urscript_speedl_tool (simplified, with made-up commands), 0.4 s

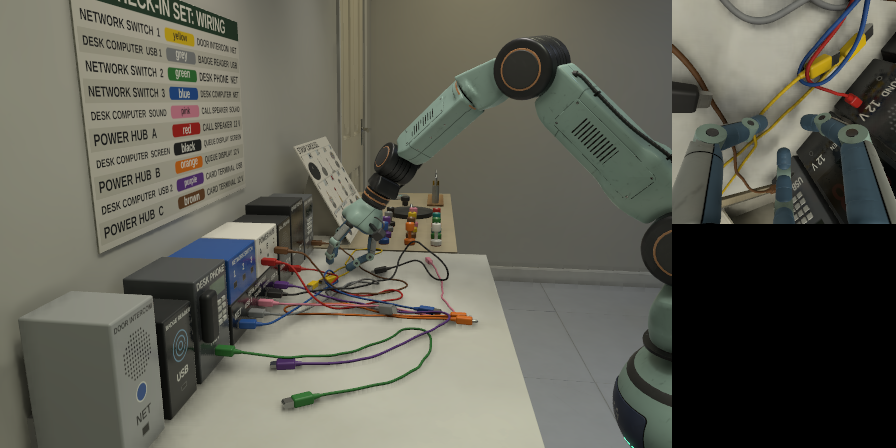R 2 350 1187, -50 86 7, -85 -51 13, 44, tips 0 -30 146, 26 15 147, -26 15 147. Base. Camera 381, 0 22 98, 100 1 0

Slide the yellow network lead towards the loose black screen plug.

speedl(in_tool([-0.043, -0.007, -0.001, 0.11, 0.00, 0.02]), a=5)
rq_move(171)
set_thumb([0.000, 0.000, 0.000])
set_index([0.000, 0.000, 0.000])
set_middle([0.000, 0.000, 0.000])
set_base([0.000, 0.000, 0.000])
